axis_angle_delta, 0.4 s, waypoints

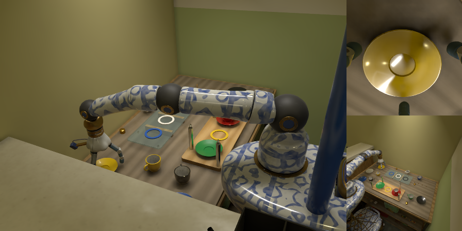R 701 110 44, 0 0 -100, 21 -98 0, 122, tips 0 -69 147, 60 34 147, -60 35 147. Base. Camera -23 793 839, 42 -74 -53, -89 -45 -7

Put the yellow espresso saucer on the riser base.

position: 0.1 0.0 -1.0; rotation: 0.33 -0.94 -0.02 0.2; gripper: 10.0; thumb: 0.0 0.2 0.0; index: -1.3 -0.8 0.0; middle: 1.2 -0.7 0.0
base: 0.0 0.0 0.0
